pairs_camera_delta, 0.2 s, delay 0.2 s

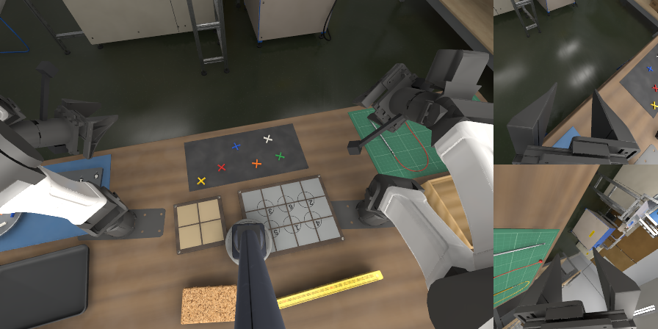R 286 -135 577, -6 -43 90, -78 -55 -31, 58. L -352 -132 585, 46 -24 86, 80 53 -28, 64. Camera 571, 0 -45 -89

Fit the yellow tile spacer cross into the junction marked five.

R: position x=-15 y=-31 z=-1 rotation rx=-13.2 ry=-2.3 rz=-4.3 grip=-29 | L: position x=+38 y=-4 z=-6 rotation rx=-1.8 ry=+2.6 rz=+16.2 grip=-22
